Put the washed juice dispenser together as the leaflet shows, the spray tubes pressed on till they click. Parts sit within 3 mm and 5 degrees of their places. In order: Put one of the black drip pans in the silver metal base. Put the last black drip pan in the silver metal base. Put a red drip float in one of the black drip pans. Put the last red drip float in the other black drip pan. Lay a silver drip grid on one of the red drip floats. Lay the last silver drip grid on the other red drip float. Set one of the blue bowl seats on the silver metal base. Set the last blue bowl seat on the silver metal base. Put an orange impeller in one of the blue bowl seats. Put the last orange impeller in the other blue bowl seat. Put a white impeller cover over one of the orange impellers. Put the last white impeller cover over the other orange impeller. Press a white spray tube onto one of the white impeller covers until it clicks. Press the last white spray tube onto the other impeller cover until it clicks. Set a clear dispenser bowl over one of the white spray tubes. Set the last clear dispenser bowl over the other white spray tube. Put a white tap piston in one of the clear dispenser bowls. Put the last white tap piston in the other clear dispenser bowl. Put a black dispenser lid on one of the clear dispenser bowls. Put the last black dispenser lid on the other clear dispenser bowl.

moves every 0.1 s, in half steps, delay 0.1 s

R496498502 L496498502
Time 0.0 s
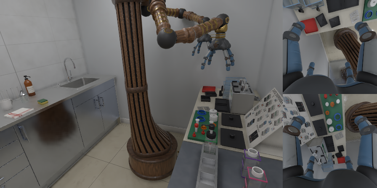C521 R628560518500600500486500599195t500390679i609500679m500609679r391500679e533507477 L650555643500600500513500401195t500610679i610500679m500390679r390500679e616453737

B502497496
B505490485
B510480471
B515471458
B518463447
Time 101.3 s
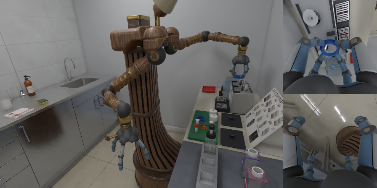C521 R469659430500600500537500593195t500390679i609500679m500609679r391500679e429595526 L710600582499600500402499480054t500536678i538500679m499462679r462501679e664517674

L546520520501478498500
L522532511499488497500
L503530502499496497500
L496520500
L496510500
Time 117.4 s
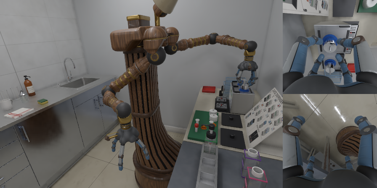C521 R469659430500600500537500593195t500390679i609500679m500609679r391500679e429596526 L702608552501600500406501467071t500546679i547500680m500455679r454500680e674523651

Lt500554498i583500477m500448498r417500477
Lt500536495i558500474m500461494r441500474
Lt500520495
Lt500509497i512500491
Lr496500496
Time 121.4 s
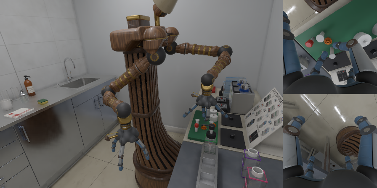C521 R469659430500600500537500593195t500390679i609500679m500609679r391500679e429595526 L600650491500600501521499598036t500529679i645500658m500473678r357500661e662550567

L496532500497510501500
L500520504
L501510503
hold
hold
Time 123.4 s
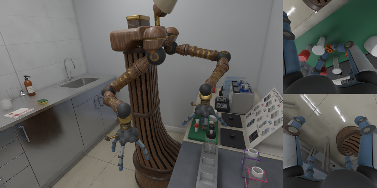C521 R469659430500600500537500593195t500390679i609500679m500609679r391500679e429595526 L599664490500600500519500598020t500520677i640500663m499480677r360500662e660557567

Li492500506r508500506
Lt500495498i492500506r508500505
Li492500505r508500505
Li493500504r508500505
Lt500494497i495500503m500509495r508500505
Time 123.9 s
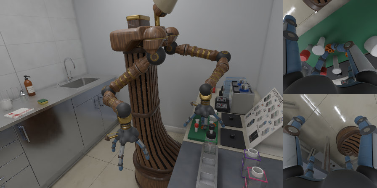C521 R469659430500600500537500593195t500390679i609500679m500609679r391500679e429595526 L599664491500600500519500598020t500520678i628500671m500480678r372500670e660557567

L498490503i494500503m500510495r509500505
L500476504500498500500i494500503r509500504
L502452504500490500500
L506432506500484500500i495500502r505500502
L514416515500478500500i495500502e518460520
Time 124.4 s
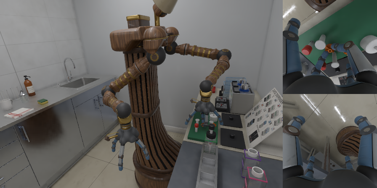C521 R469659430500600500537500593195t500390679i609500679m500609679r391500679e429595526 L599656491500600500514500599020t500519678i621500675m500480678r383500676e661553568

L523404523500474500500e524456533
L539406532502474501500
L550416541502474501500
L561428550502472501500
L568440557503472499500
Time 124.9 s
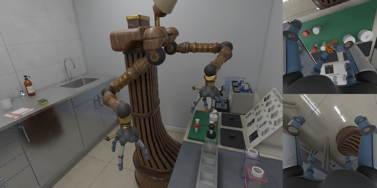C521 R469659430500600500537500593195t500390679i609500679m500609679r391500679e429596526 L609632499500600499489501599020t500519678i617500676m500480678r385500677e669540579

L574452563503472499500
L578462565500474500500
L579470566500474500500e521484601
L581476567502472501500
L583478568503472499500
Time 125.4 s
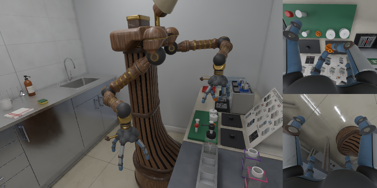C521 R469659430500600500537500593195t500390679i609500679m500609679r391500679e429596526 L633620518500600499460500592020t500519678i617500676m500480678r385500677e677531611

L581476567501474498500
L581476567500474500500
L581476567500472500500
L580476569503472499500
L581476567503474499500
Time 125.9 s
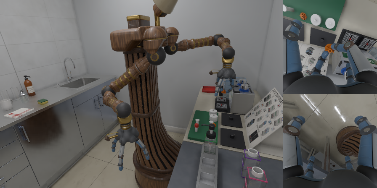C521 R469659430500600500537500593195t500390679i609500679m500609679r391500679e429596526 L657613537500600500437500578020t500519678i617500676m500480678r385500677e676525638

L581476567500474500500
L581478567500472500500
L579478566501472498500
L581476567501474498500
L581476567501474498500e481494556
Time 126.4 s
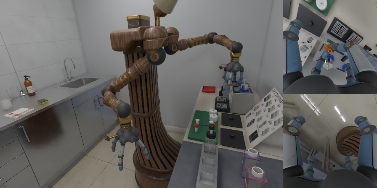C521 R469659430500600500537500593195t500390679i609500679m500609679r391500679e429596526 L678608553500600500421500561020t500519678i617500676m500480678r385500677e673522654

L579476566501472498500
L579478566501472498500
L581478567501474498500
L581480567500474500500
L579482566500474500500
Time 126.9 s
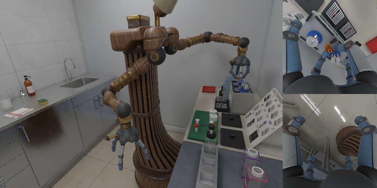C521 R469659430500600500537500593195t500390679i609500679m500609679r391500679e429596526 L701601572500600500408500538020t500519678i617500676m500480678r385500677e667519669

L574488560501476498500
L561494550501478498500
L542504534501484498500
L524512519501490498500
L508512507
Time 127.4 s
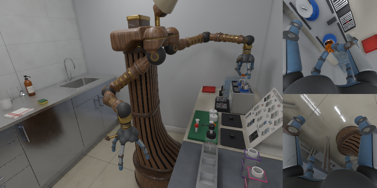C521 R469659430500600500537500593195t500390679i609500679m500609679r391500679e429596526 L718601585499600500402499519020t500519678i617500676m500480678r385500677e664519674

L499508502
hold
hold
hold
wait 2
L497498498
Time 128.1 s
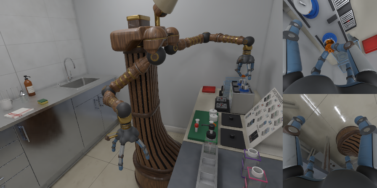C521 R469659430500600500537500593195t500390679i609500679m500609679r391500679e429596526 L719602586500600500402500518020t500519678i617500676m500480678r385500677e664520674

hold
hold
hold
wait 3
L497506501499500497500
L498512499
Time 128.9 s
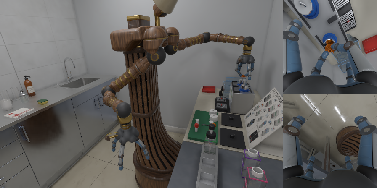C521 R469659430500600500537500593195t500390679i609500679m500609679r391500679e429596526 L719602585500600500402500518020t500519678i617500676m500480678r385500677e665520674

L498516499499500497500
L498520499
L499520502
L499516502
L497510501
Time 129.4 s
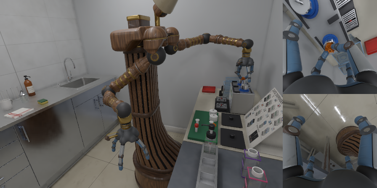C521 R469659430500600500537500593195t500390679i609500679m500609679r391500679e429596526 L719608585502600500402502518020t500519678i617500676m500480678r385500677e665523674

hold
L497500501
hold
Lr499500500
Lt500497498i507500497m500506496r492500496
Lt500503500i517500491m500499499r480500489
Lt500507501i522500487m500495501r478500487
Lt500507502i518500488m500494502r479500486
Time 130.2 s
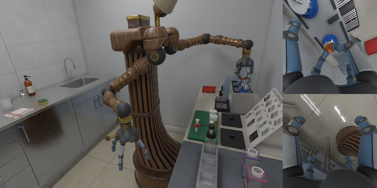C521 R469659430500600500537500593195t500390679i609500679m500609679r391500679e429596526 L719609585502600499402502518021t500519677i624500673m500479677r377500673e665524674

Lt500507503i513500490r486500489
L497496501t500506502i509500493m500496501
L497484501
L497470501t500501500
L495462497t500500499m500498499
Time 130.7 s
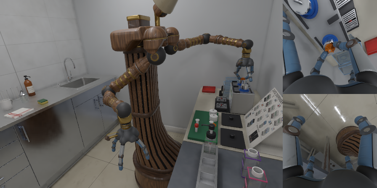C521 R469659430500600500537500593195t500390679i609500679m500609679r391500679e429596526 L719608585502600499402502518037t500529680i645500658m500473679r354500658e665523674

L489462491500498500500
L465470470500494500500
L440480448500492500500
L428494436500492500500
L423508433500492500500
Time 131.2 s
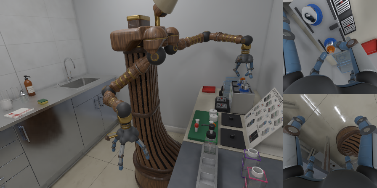C521 R469659430500600500537500593195t500390679i609500679m500609679r391500679e429596526 L711599579502600499401502514038t500529679i645500659m500471678r354500657e665518672

L420518431499492502500
L422522432499492502500
L421526434499492502500
L421526434499492502500
L423526433499490502500
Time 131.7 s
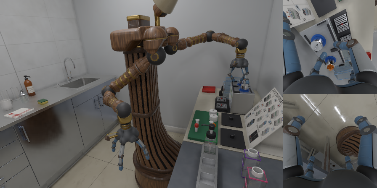C521 R469659430500600500537500593195t500390679i609500679m500609679r391500679e429596526 L688605558502600500400502505039t500529679i645500659m500471678r354500657e671519658

L423526433499490502500
L421526434499492502500
L423526433500492500500
L422526435500492500500
L422526435499492502500e513528424
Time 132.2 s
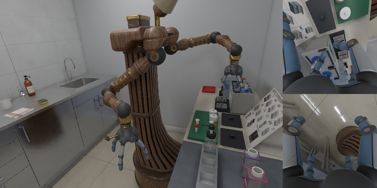C521 R469659430500600500537500593195t500390679i609500679m500609679r391500679e429596526 L668612540502600501400502497039t500529679i645500659m500471678r354500657e675521642

L423526433497492501500
L422526435497492501500
L422528435499492502500
L422528435499492502500
L424532436497492501500
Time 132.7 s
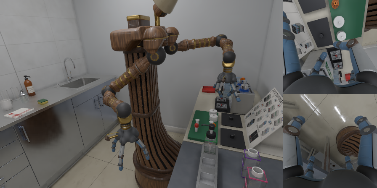C521 R469659430500600500537500593195t500390679i609500679m500609679r391500679e429595526 L644621519501600501401501487039t500529679i645500659m500471678r354500657e677529612

L427538438498492499500
L430548442500492500500
L434556447497492501500
L442568454497490501500
L453578462497492501500
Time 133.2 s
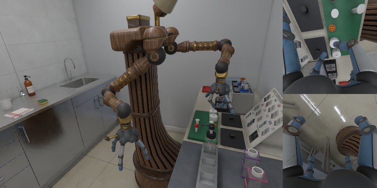C521 R469659430500600500537500593195t500390679i609500679m500609679r391500679e429595526 L625635502500600501402501479039t500529679i645500659m500471678r354500657e672540588

L469580474497494501500e480564463
L482574487497494501500e484558479
L492558498497494501500
L499540502
L501522503
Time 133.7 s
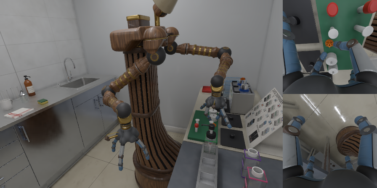C521 R469659430500600500537500593195t500390679i609500679m500609679r391500679e429595526 L619655497500600501404500472039t500529679i645500659m500471678r354500657e668553582

L501510503
hold
hold
hold
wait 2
L500498504
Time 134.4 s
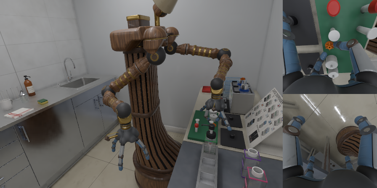C521 R469659430500600500537500593195t500390679i609500679m500609679r391500679e429595526 L619657496500600500404500472039t500529679i645500659m500471678r354500657e668554582

hold
hold
hold
L501508503
L501516503500502500500
L499522502
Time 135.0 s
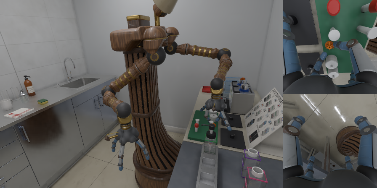C521 R469659430500600500537500593195t500390679i609500679m500609679r391500679e429595526 L619658497500600500404500472039t500529679i645500659m500471678r354500657e668554583

L499526502t500497500m500502501
L499520502t500492500m500507501
L501510503t500488500m500511500
Lt500488500m500513500
L498500503t500497499m500505498r501500501
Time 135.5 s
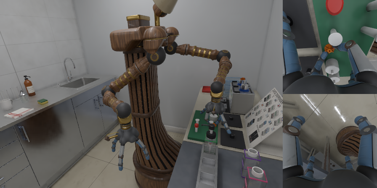C521 R469659430500600500537500593195t500390679i609500679m500609679r391500679e429595526 L619664497500600500404500473026t500522679i645500659m500476679r354500657e667557582

Lt500497496i498500502m501508495r505500505
Lt500494494i493500505m501511492r507500506
Li490500508r508500506
Lt500494497r508500506
Li492500506r508500506
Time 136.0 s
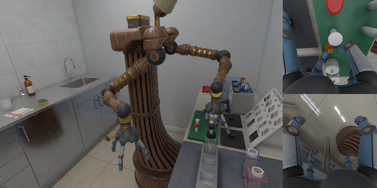C521 R469659430500600500537500593195t500390679i609500679m500609679r391500679e429595526 L619664497500600500404500473020t500519678i637500665m500480678r362500664e667557582

Li492500505r508500505
Li492500505r508500505
Li492500505r508500505
L499498502i492500505r508500505
L499490502i493500504r509500505
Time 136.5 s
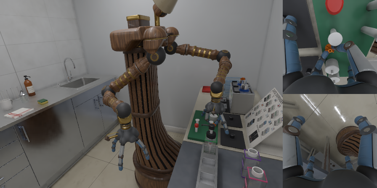C521 R469659430500600500537500593195t500390679i609500679m500609679r391500679e429595526 L619664497500600500404500473020t500520678i627500671m500480678r372500671e667557582

L502476504500502500500
L512456512500508500500r505500503
L525440520500516500500i498500501r505500502
L545432534500522500500
L562428544500524500500
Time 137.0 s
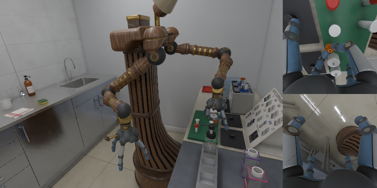C521 R469659430500600500537500593195t500390679i609500679m500609679r391500679e429595526 L623653500500600500402500482020t500520678i620500676m500480678r383500677e672548589

L571432549500524500500
L574438551502524501500
L576442552502526501500
L576444552501526498500e513462575
L578446553501524498500
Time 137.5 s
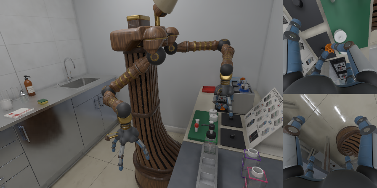C521 R469659430500600500537500593195t500390679i609500679m500609679r391500679e429595526 L644635513500600499400500507020t500520678i619500676m500480678r385500677e677534610

L579446554502524501500
L579448554502524501500
L578446553501524498500
L577446555503524499500
L578446553502526501500
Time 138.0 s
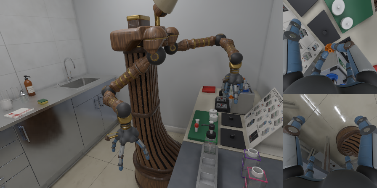C521 R469659430500600500537500593195t500390679i609500679m500609679r391500679e429595526 L664622527500600500404500528020t500520678i619500676m500480678r385500677e677525627

L579448554500526500500
L579448554500524500500
L578450556501524498500
L578452553501524498500
L573460550503522499500
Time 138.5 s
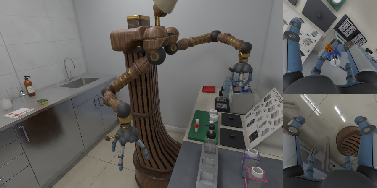C521 R469659430500600500537500593195t500390679i609500679m500609679r391500679e429595526 L689606543500600500415500553020t500520678i619500676m500480678r385500677e674516646

L564470545501518498500
L546486532500514500500
L527502521500510500500
L511508509501504498500
L501506503
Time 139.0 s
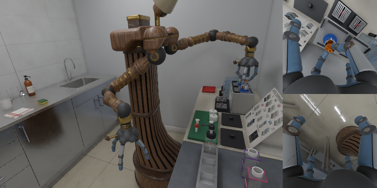C521 R469659430500600500537500593195t500390679i609500679m500609679r391500679e429595526 L702602552499600500424500565020t500520678i619500676m500480678r385500677e673516651

L497502501
hold
hold
hold
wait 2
L497506501498500499500
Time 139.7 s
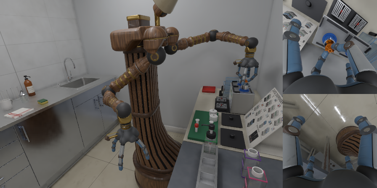C521 R469659430500600500537500593195t500390679i609500679m500609679r391500679e429595526 L703602552500600500424500565020t500520678i619500676m500480678r385500677e673516650

L498512499498500496500
L500518500
L499520502
L497520501
L497516501
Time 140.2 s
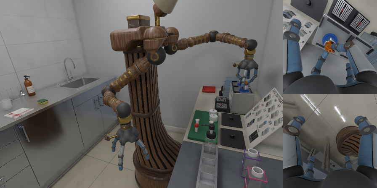C521 R469659430500600500537500593195t500390679i609500679m500609679r391500679e429595526 L703606552501600499424502565020t500520678i619500676m500480678r385500677e673519651

L499510502
hold
hold
Lt500495497i501500499m500508495r497500499
Lt500500499i512500493m500503498r485500492
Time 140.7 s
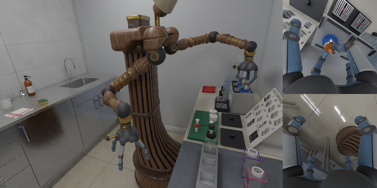C521 R469659430500600500537500593195t500390679i609500679m500609679r391500679e429595526 L703609551502600499424502565020t500520678i619500676m500480678r385500677e673520651

Lt500505500i521500487m500496500r479500487
Lt500507501i521500486m500494501r476500484
Lt500507502i516500487m500493502r481500486
Lt500506502i506500495
L496494502t500505502i505500496m500497501r495500496
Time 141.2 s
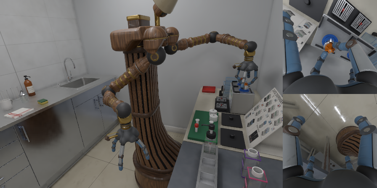C521 R469659430500600500537500593195t500390679i609500679m500609679r391500679e429595526 L703609551502600499424502565033t500527679i641500662m500474679r356500659e673520651

L497484501t500502501i505500496m500498500
L499476502t500499500i504500496
L499476502
L497482501t500499499
L497490501
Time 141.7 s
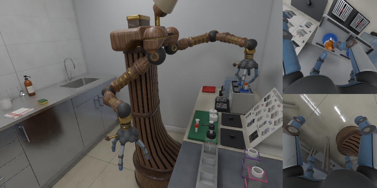C521 R469659430500600500537500593195t500390679i609500679m500609679r391500679e429595526 L703604552502600499424502565036t500528679i645500658m500472679r354500657e673518651

hold
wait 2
Lt500512504i495500504m500488503r505500504
Lt500538508i484500512m500462507r516500512
Lt500560505i472500518m500435504r528500518
Lt500561498i470500517m500431497r530500517
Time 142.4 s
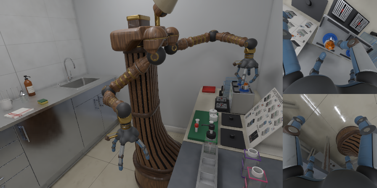C521 R469659430500600500537500593195t500390679i609500679m500609679r391500679e429595526 L703604551502600499424502565062t500542683i641500661m500460682r359500662e673517651

Lt500544493i478500511m500451493r522500511
Lt500525494
Lt500513496
hold
Lt500502499
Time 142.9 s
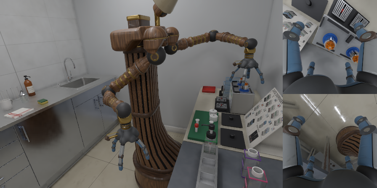C521 R469659430500600500537500593195t500390679i609500679m500609679r391500679e429595526 L703604551502600499424502565195t500609680i611500679m500391680r389500679e673517651

Lt500493500i496500500m500503499r504500500
L488494500500502500500t500486500i491500500m500508499r509500500
L476490497500504500500i488500500m500511499r512500500
L452496490500508500500t500491500i488500500m500511500r512500500
L429506486500512500500t500494500i488500500m500512500r511500500
